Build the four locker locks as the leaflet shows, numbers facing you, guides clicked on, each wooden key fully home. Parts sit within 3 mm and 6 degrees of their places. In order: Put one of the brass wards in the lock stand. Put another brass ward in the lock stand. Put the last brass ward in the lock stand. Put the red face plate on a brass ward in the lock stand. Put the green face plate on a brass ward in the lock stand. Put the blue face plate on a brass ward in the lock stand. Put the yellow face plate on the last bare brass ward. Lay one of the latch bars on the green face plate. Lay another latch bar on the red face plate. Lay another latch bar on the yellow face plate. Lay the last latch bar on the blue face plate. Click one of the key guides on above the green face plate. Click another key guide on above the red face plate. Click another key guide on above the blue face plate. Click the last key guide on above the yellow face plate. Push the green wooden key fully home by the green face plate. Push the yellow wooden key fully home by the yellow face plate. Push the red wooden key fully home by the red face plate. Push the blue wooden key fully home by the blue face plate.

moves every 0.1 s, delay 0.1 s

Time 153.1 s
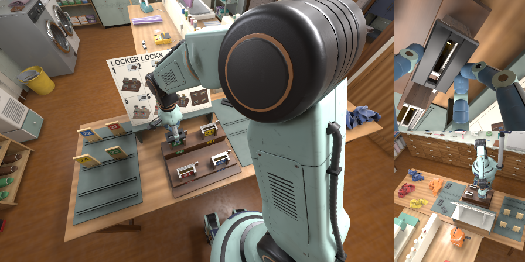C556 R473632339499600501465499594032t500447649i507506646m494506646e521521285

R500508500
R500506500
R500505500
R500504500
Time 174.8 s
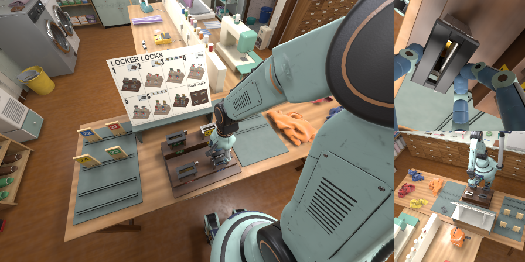C556 R523645321500600500464500593032t500446649i506506646m493506646e542511274

R500510500500500501500
R499508500
R499509500
R499509500
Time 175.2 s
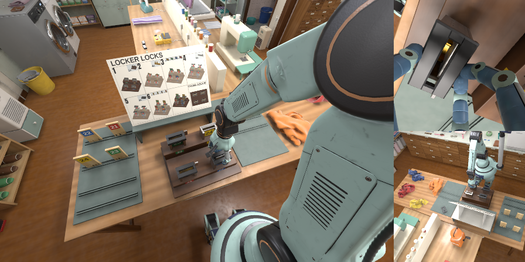C556 R523648322499600500464500593031t500446649i506506645m494506645e541512277

R500507500
hold
R500502500
R499499500
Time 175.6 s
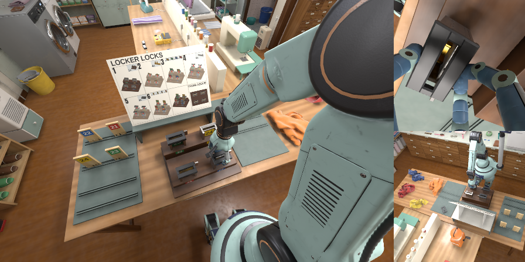C556 R523649322499600499464500593031t500446649i506506645m494506645e541513278

hold
Ri497495498m503495498
hold
hold
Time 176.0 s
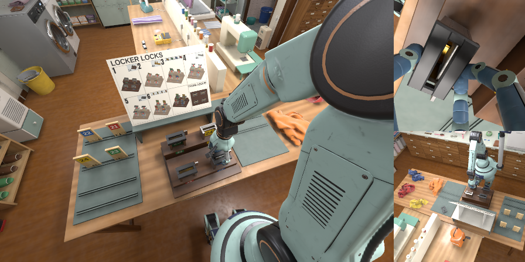C556 R523648321499600500464500593032t500447649i506507646m493507646e541512278

R500500501496500503500
R500500501492499506500
R500500501494499505500
hold
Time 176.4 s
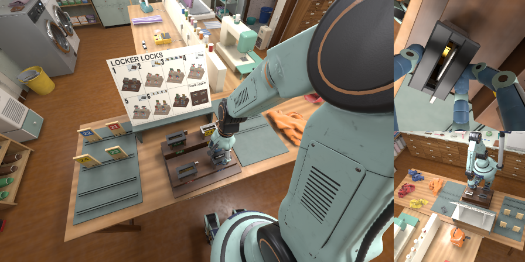C556 R523649321493600493463504593032t500447649i506507646m493507646e541513280

hold
R500500500
hold
R501501500
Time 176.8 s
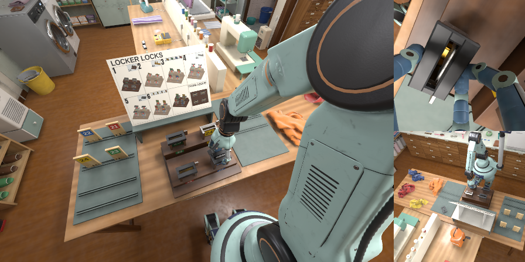C556 R523648322493599492463504593032t500447649i506507646m493507646e542514280

R501502499500501502500
R501502499
hold
hold
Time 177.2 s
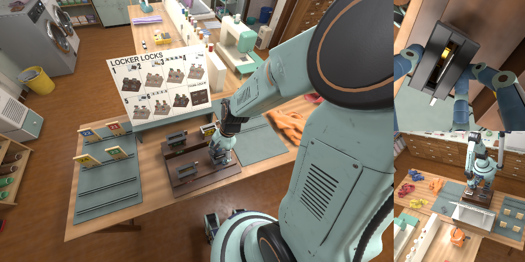C556 R523649321491599492463504593032t500447649i506507646m493507646e542514281

R500502499
R500503499
R500502500
R500501500500500501500
hold
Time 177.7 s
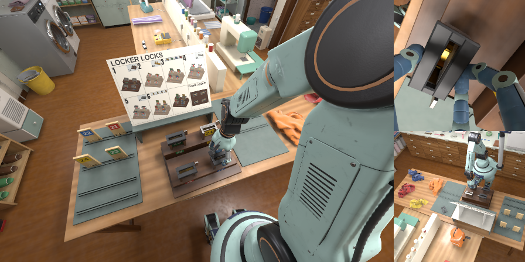C556 R523650321491599492463504593032t500447649i506507646m493507646e542514281

hold
R500501500
R500503500
R500504500
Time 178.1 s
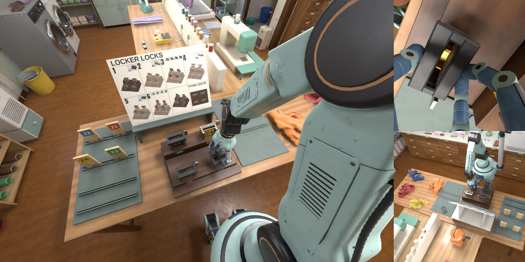C556 R523650321490599492463504593032t500447649i506507646m493507646e542514282

R500505500
hold
R500503500
R500500500
